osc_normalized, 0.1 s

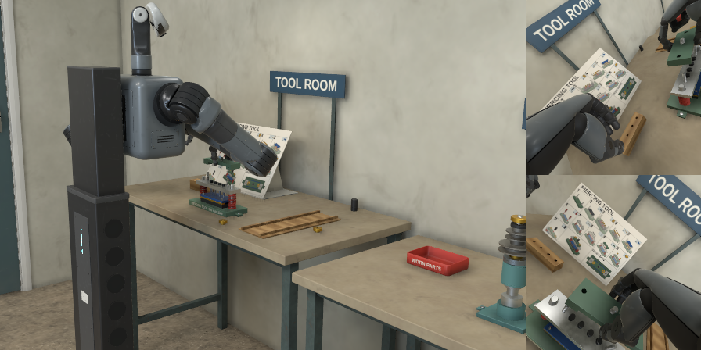R 419 83 986, 3 2 -100, 99 10 3, 43, tips 16 15 124, 26 74 125, 6 75 125, -13 42 56. L 438 388 1015, 0 0 -100, -89 46 0, 18, tips 17 -29 124, 25 -64 125, 6 -64 125, -13 -40 67. Base. Camera -891 -1736 1393, 62 75 -20, 77 -64 1

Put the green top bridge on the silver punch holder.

[-0.012, 0.001, -0.050, 0.000, -0.001, -0.022, 0.40, 0.000, 0.000, 0.000, 0.000, 0.000, 0.000, 0.000, 0.000, 0.000, 0.000, 0.000, 0.000, 0.000, 0.000, 0.000, 0.000, 0.000, 0.000, 0.63, 0.000, 0.000, 0.000, 0.000, 0.000, 0.000, 0.000, 0.000, 0.000, 0.000, 0.000, 0.000, 0.000, 0.000, 0.000]
